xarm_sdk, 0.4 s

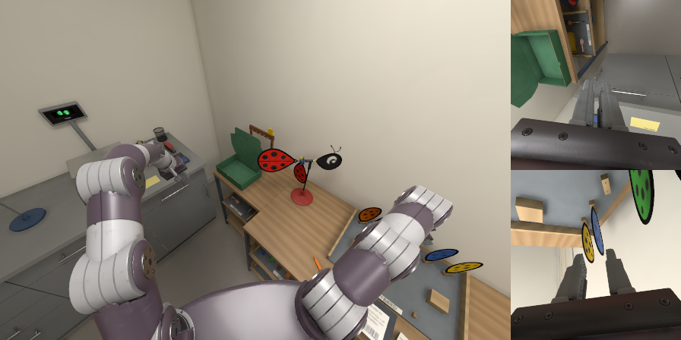R 218 -782 225, -26 -66 -71, 93 -37 1, 30. L 612 215 370, 33 -18 -93, -31 91 -29, 12. Base. Camera 22 -17 937, 71 -12 -69, -17 -99 0
right.set_servo_cartesian([217.5, -782.5, 225.5, 179.6, 45.1, 68.1])
right.set_gripper_position(269)
left.set_servo_cartesian([612.3, 214.8, 369.8, -162.8, 13.9, -156.9])
left.set_gripper_position(108)
base.move(0.0, 0.0, 0.0)

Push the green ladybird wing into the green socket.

right.set_servo_cartesian([218.1, -782.5, 225.4, 179.6, 45.1, 68.1])
left.set_servo_cartesian([612.8, 214.9, 369.4, -162.8, 13.9, -156.9])
base.move(-20.8, -23.6, 7.6)
